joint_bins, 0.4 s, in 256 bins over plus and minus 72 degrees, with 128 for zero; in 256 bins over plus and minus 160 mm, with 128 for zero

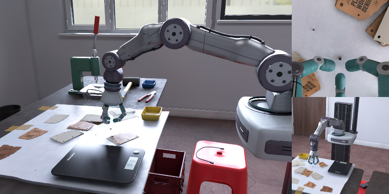R joints 7 65 57 52 95, 573 -66 30, 11 -2 -99, -21 -98 -1, 17, tips 0 -15 111, 13 8 111, -13 8 111. Torso joints 556. Camera 280 730 389, 19 -93 -30, -98 -20 0

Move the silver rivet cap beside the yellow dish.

128 137 108 145 128 37 128 128 128 128 128 128 128 128 128 128
